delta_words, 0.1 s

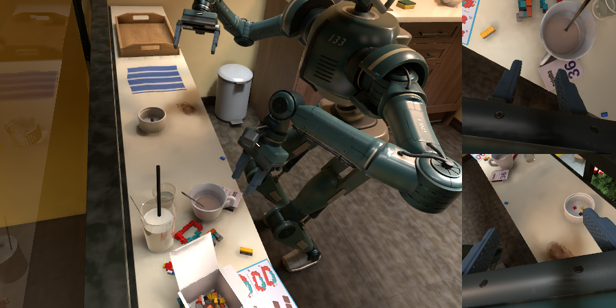R -72 435 980, -10 56 -82, -99 1 12, 110. L 88 547 512, -33 92 -24, -56 1 83, 45. Camera 666, 7 67 74, 99 -10 0

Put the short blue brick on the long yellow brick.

R right 0 L left 3 up 1 away 28 cw 10
